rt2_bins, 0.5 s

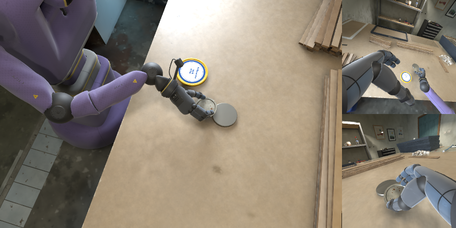R 724 -171 33, 74 29 -60, 48 -86 18, 54, tips 18 5 106, 26 74 107, 7 74 107. L 467 126 390, 8 -78 -63, -93 -28 24, 83, tips 17 11 104, 26 -92 107, 7 -92 107. Camera 710 -523 776, -11 37 -92, 96 27 0

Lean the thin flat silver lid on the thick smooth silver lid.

0 128 128 121 128 128 128 135 128 128 128 128 128 128 128 128 128 128 128 128 128 128 128 0 128 128 128 128 128 128 128 128 128
